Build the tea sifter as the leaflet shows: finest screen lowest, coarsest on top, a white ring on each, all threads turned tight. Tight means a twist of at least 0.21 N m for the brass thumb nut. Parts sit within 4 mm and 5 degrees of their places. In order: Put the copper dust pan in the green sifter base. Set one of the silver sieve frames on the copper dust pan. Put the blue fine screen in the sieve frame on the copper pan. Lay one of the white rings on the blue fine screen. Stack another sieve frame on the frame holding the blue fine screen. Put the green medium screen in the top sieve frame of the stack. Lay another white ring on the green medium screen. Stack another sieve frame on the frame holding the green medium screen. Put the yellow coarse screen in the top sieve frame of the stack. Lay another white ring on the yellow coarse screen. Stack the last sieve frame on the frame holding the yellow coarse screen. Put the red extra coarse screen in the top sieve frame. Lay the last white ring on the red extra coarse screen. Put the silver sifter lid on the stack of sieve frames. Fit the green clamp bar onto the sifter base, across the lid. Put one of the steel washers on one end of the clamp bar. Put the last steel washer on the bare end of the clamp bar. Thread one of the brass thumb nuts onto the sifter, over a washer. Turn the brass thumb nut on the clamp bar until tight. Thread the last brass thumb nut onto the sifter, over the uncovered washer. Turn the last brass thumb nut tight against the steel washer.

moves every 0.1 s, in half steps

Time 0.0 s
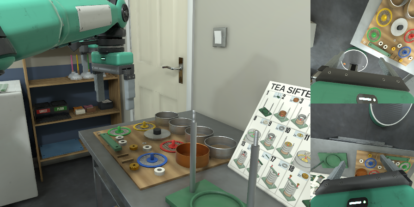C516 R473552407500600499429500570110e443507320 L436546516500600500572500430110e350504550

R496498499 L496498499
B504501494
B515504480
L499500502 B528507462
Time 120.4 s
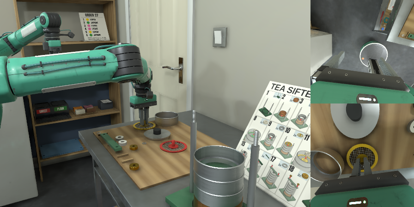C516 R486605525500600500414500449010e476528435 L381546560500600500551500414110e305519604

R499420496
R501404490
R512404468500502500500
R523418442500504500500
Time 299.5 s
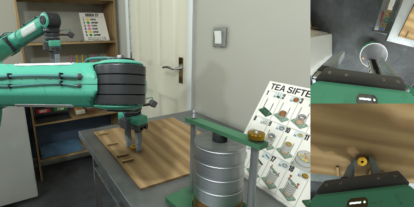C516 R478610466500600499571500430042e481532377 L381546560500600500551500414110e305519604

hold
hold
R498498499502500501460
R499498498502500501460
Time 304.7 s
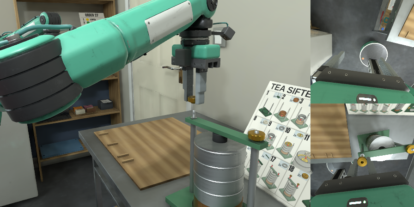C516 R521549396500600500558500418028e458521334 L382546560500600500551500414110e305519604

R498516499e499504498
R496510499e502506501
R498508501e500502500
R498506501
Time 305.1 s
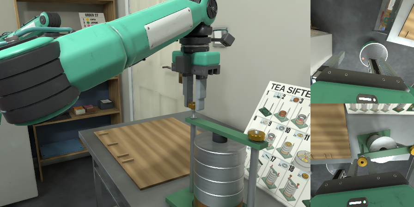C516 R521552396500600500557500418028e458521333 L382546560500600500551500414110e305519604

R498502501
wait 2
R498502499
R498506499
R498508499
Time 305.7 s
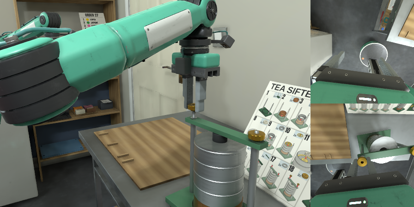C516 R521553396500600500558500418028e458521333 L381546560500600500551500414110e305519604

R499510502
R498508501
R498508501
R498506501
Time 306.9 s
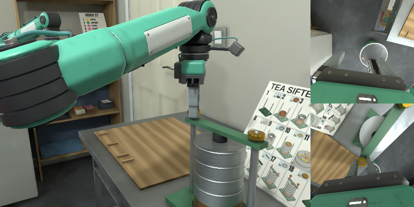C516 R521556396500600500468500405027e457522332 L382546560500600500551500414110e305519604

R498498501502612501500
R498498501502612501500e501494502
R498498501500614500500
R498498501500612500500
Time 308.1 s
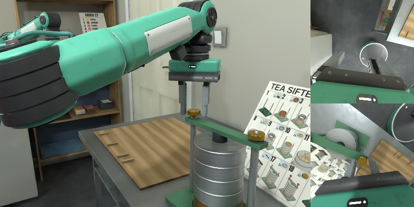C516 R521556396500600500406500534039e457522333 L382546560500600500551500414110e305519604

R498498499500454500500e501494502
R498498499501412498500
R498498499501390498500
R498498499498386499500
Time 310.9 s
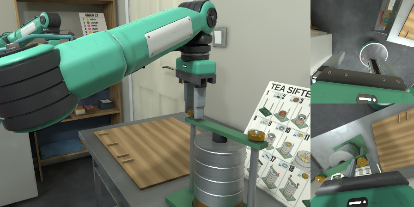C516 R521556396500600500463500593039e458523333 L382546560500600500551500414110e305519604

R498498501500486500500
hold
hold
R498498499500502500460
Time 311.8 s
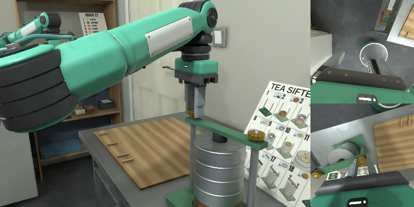C516 R522556396500600500458500591027e458523333 L382546560500600500551500414110e305519604

R496498501500546500500
R496498501500592500500
R496498501502612501500
R498498501502614501500e501494502
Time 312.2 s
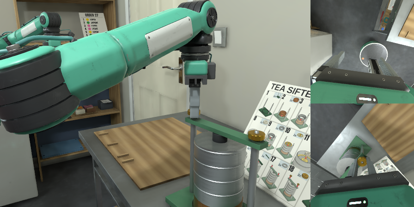C516 R522556396500600500520500598026e458524333 L382546560500600500551500414110e305519604

R497498503502614501500
R497498503502614501500
R497498503502612501500
R497498503502612501500
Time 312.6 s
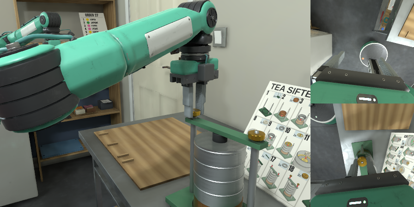C516 R522556396500600499586500551026e458523333 L382546560500600500551500414110e305519604

R497498503502616501500e501494502
R497498503502614501500
R497498503502614499500
R497498503502614499500
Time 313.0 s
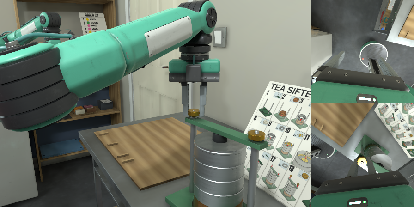C516 R521556396500600499595500470026e457523333 L382546560500600500551500414110e305519604

R499498504502614501500e501496502
R499498504502614501500
R499498504502614499500
R499498504502616499500
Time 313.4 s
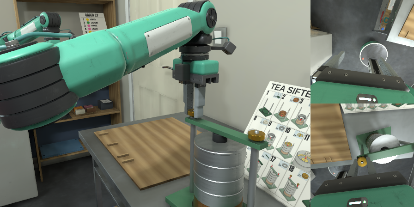C516 R521556396500600499542500409026e457523333 L382546560500600500551500414110e305519604

R499498504502614499500e498492499
R499498502502614499500
R499498502502612499500
R499498502502614499500
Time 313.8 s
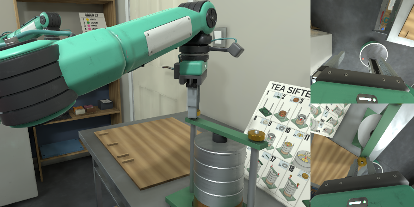C516 R521556396499600499461499408026e457522333 L382546560500600500551500414110e305519604

R499498502502616499500
R499498502502616499500
R499498502502612499500e498494499
R499498502502614499500
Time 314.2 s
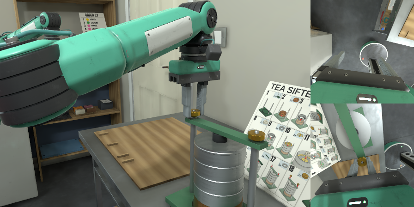C516 R521556396499600500406499467026e457522333 L382546560500600500551500414110e305519604

R499498502502614499500
R498498501502608499500
R498498501501574498500
R498498501500538500514
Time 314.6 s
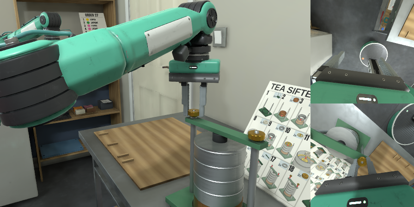C516 R521557396500600500405500531026e457522333 L382546560500600500551500414110e305519604

hold
hold
R498498499501500498500
R499498498501492498500
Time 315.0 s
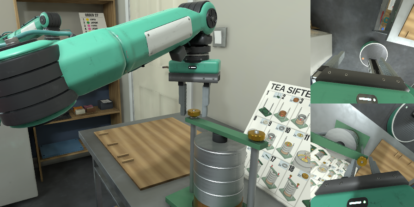C516 R522557396500600500406500534040e457522333 L382546560500600500551500414110e305519604

R498498499500454500500
R498498499500412500500e501496502
R498498499498392499500
R496496499499386498500
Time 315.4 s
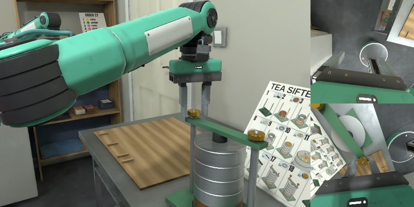C516 R522557396500600500404500471040e457522333 L382546560500600500551500414110e305519604

R496498501501386498500
R498498499500388500500e501496502
R498498499498388499500
R498498501499386498500
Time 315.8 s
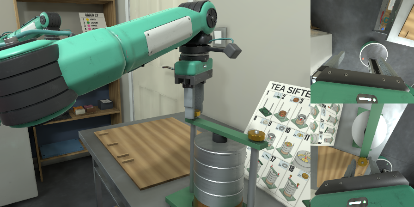C516 R521556396500600500457500410040e457522333 L382546560500600500551500414110e305519604

R498498499500384500500
R498498499500384500500
R498498499501388498500e503500503
R498498499501388498500
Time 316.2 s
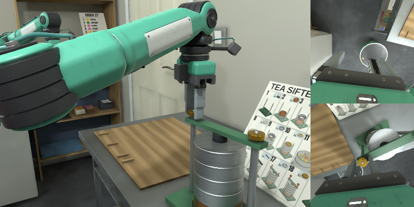C516 R522556396500600500539500408040e457523333 L382546560500600500551500414110e305519604

R498498499498386499500
R496498499498386499500e501496502
R498498501501386498500
R498498499501388498500
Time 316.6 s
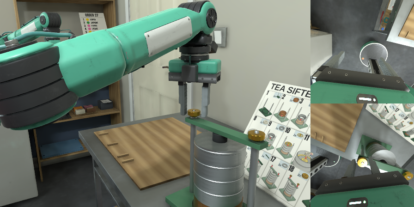C516 R521557396500600500594500467040e457523332 L382546560500600500551500414110e305519604

R498498499498386499500
R498498499498388499500
R498498501500388500500e501496502
R496498499500386500500
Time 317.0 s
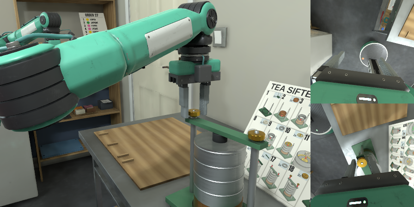C516 R521557396500600500588500548040e457523333 L382546560500600500551500414110e305519604

R498496499500388500500
R498498499500386500500
R498498499499386498500
R496498499499386498500e500498500
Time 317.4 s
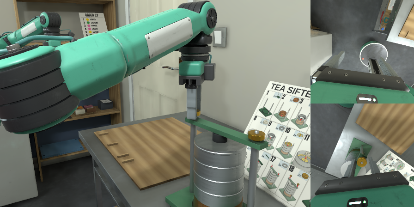C516 R522557396500600500523500597040e458524333 L382546560500600500551500414110e305519604

R496498499500386500500
R498498501500394500500
R498498499498426499500
R498498499498464499500
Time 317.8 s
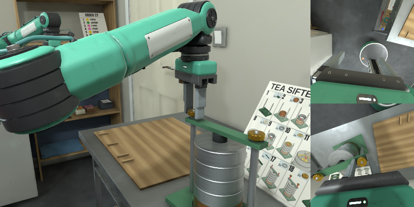C516 R521557396500600500460500592040e458524333 L382546560500600500551500414110e305519604

R498498499500488500500
hold
hold
R498498501500500500460
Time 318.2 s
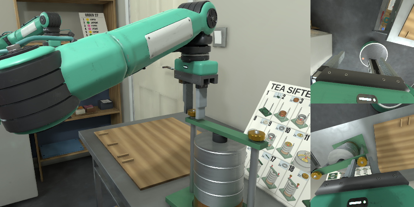C516 R521557396500600500458500591040e458524333 L382546560500600500551500414110e305519604

hold
hold
hold
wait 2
R496498501500546500500
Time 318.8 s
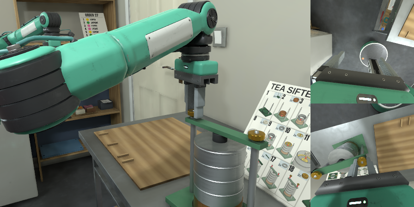C516 R522557396500600500457500590026e458524333 L382546560500600500551500414110e305519604

R498498501502592501500e498494499
R498498501502614501500
R498498501500614500500
R497498503502614501500
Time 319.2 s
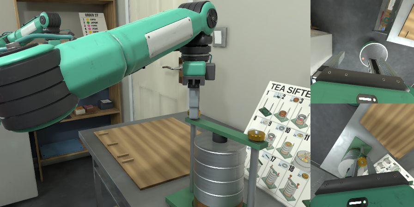C516 R522557396500600500529500596026e458523333 L382546560500600500551500414110e305519604

R497498503502616501500
R497498503502614501500e501494502
R497498503502614501500
R497498503502614501500
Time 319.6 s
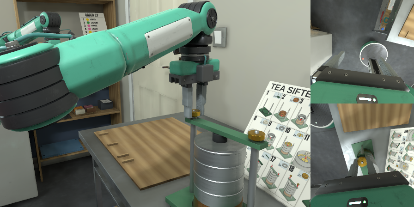C516 R521557396500600500591500542026e457523333 L382546560500600500551500414110e305519604

R497498503502614501500
R497498503502616501500
R497498503502614501500e501494502
R499498504502614499500
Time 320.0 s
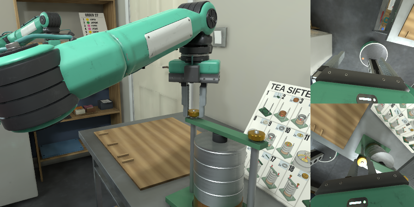C516 R521557396500600499592500460026e457523333 L382546560500600500551500414110e305519604

R499498504502614499500
R499498504502616501500
R499498504502614501500e501496502
R499498504502614499500
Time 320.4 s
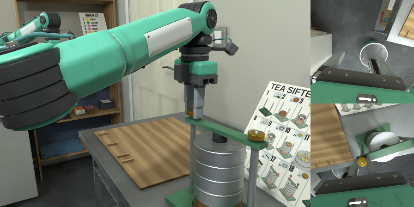C516 R521557396500600499532500405026e457523333 L382546560500600500551500414110e305519604

R499498502502614499500
R499498502502616499500
R499498502502614499500e498492499
R499498502502614499500
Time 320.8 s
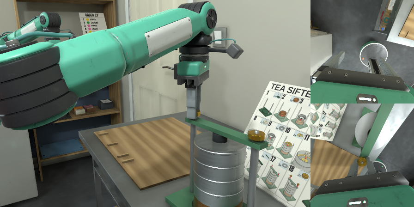C516 R521557396499600499452499412026e457522333 L382546560500600500551500414110e305519604

R499498502502616499500
R499498502502614499500
R499498502502612499500
R499498502502614499500
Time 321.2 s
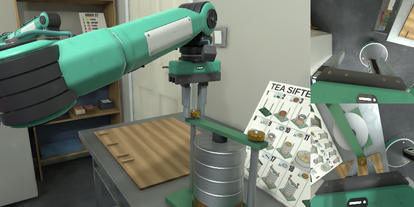C516 R521557396499600500403499477026e457522333 L382546560500600500551500414110e305519604

R498498501502608499500
R498498501501574498500e498492499
R498498501500536500514
R498498501500514500500
